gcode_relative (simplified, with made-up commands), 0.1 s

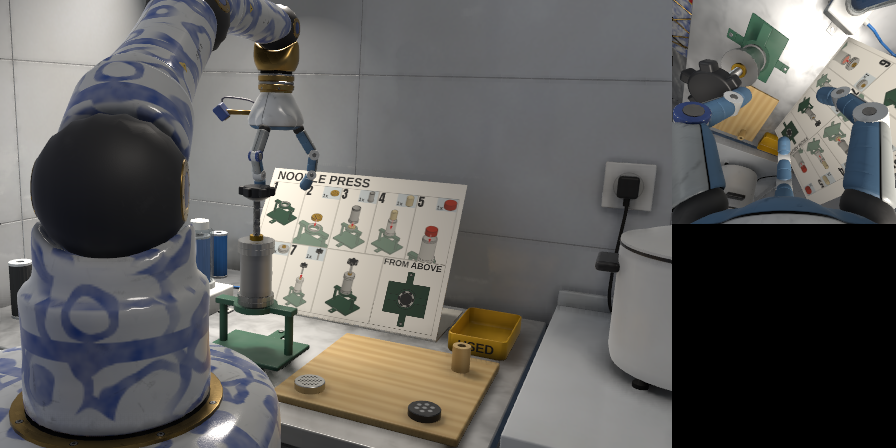R 650 185 1056, 0 -1 -100, 100 0 0, 82, tips 0 -49 146, 42 25 147, -43 25 147. Base. Camera -317 -340 1202, 90 38 -19, 40 -92 4

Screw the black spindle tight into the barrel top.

G91 G1 X-0.9 Y-4.4 Z-0.8 A0.0 B0.0 C2.0 S82.7
